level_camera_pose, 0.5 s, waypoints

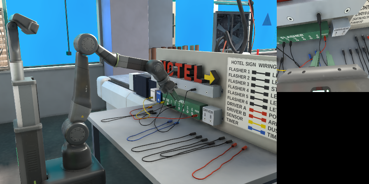R 202 350 1414, 54 81 23, 39 0 -92, 21. Base. Camera 1383, 0 21 98, 100 2 0
R551588603554581523539500408021 B500500500

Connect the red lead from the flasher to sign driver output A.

R523586645555582516528500404021
